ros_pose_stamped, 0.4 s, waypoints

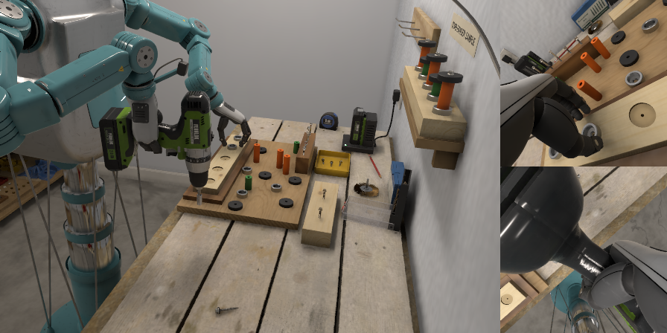R 346 -182 257, -8 73 -68, 7 -67 -74, 0, tips 15 58 109, 21 44 88, 5 37 78. L 399 255 81, 1 3 -100, -96 -28 -1, 38, tips 15 -20 124, 21 -73 125, 3 -73 125. Base. Camera 748 -1034 648, -20 88 -44, 97 24 3
right_pose: {position: {x: 0.3460, y: -0.1823, z: 0.2571}, orientation: {x: -0.914, y: -0.051, z: 0.024, w: 0.402}}
right_gripper: {position: 0.0000}
right_thumb: {thumb_x: 0.0146, thumb_y: 0.0584, thumb_z: 0.1088}
right_index: {index_x: 0.0209, index_y: 0.0443, index_z: 0.0879}
right_middle: {middle_x: 0.0049, middle_y: 0.0371, middle_z: 0.0784}
left_pose: {position: {x: 0.3988, y: 0.2551, z: 0.0812}, orientation: {x: -0.801, y: 0.598, z: 0.007, w: 0.014}}
left_gripper: {position: 0.0382}
left_thumb: {thumb_x: 0.0147, thumb_y: -0.0198, thumb_z: 0.1243}
left_index: {index_x: 0.0210, index_y: -0.0728, index_z: 0.1253}
left_middle: {middle_x: 0.0035, middle_y: -0.0732, middle_z: 0.1251}
base: {forward: 0.0000, left: 0.0000, turn_left: 0.000}

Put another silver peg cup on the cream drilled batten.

right_pose: {position: {x: 0.3456, y: -0.1834, z: 0.2610}, orientation: {x: -0.918, y: -0.054, z: 0.015, w: 0.393}}
right_thumb: {thumb_x: 0.0203, thumb_y: 0.0899, thumb_z: 0.0805}
right_index: {index_x: 0.0191, index_y: 0.0326, index_z: 0.0748}
right_middle: {middle_x: 0.0057, middle_y: 0.0349, middle_z: 0.0687}
left_pose: {position: {x: 0.4144, y: 0.2331, z: 0.0912}, orientation: {x: -0.629, y: 0.778, z: 0.006, w: 0.008}}
left_gripper: {position: 0.0380}
left_thumb: {thumb_x: 0.0149, thumb_y: -0.0192, thumb_z: 0.1236}
left_index: {index_x: 0.0210, index_y: -0.0734, index_z: 0.1253}
left_middle: {middle_x: 0.0045, middle_y: -0.0742, middle_z: 0.1251}
base: {forward: 0.0001, left: 0.0005, turn_left: 0.000}
